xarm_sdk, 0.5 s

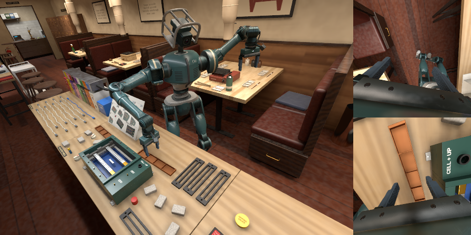R 470 -378 101, 0 -1 -100, 47 -88 0, 70. L 329 352 432, 0 0 -100, 0 -100 0, 110. Base. Camera 1269 -425 814, -81 22 -54, 32 94 -9
right.set_servo_cartesian([469.6, -377.9, 100.9, 179.8, 0.2, 28.3])
right.set_gripper_position(544)
left.set_servo_cartesian([328.7, 351.7, 432.0, 180.0, 0.0, 0.1])
left.set_gripper_position(850)
base.move(0.0, 0.0, 0.0)

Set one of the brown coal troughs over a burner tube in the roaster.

right.set_servo_cartesian([471.2, -374.0, 93.2, 179.8, 0.3, 31.3])
left.set_servo_cartesian([328.6, 351.8, 431.9, 180.0, 0.0, 0.1])
